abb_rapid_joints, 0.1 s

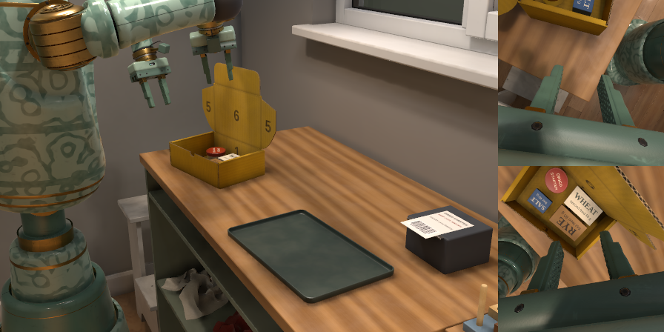R joints 104 6 -97 84 121 -97 41, 488 39 264, 16 4 -99, 91 -40 13, 45. L joints 53 71 -59 118 113 -80 -16, 400 265 161, 8 -42 -91, -98 -19 0, 43. Torso joints 382. Base. Camera -186 -1369 605, 44 83 -35, 88 -48 -3
T_ROB_R: MoveAbsJ [104.4,5.8,-97.0,83.9,120.6,-96.6,40.7], vmax, fine, tool0;
T_ROB_R: g_MoveTo 44.8;
T_ROB_L: MoveAbsJ [53.3,71.0,-59.3,117.5,112.8,-79.9,-16.4], vmax, fine, tool0;
T_ROB_L: g_MoveTo 42.7;
Set_torso [381.6];
Set_base [0.0,0.0,0.0];

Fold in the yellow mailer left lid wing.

T_ROB_R: MoveAbsJ [104.2,2.1,-93.2,73.7,127.6,-104.3,23.5], vmax, fine, tool0;
T_ROB_L: MoveAbsJ [53.3,71.0,-59.2,117.5,112.8,-79.9,-16.5], vmax, fine, tool0;
Set_base [0.1,-0.2,0.0];
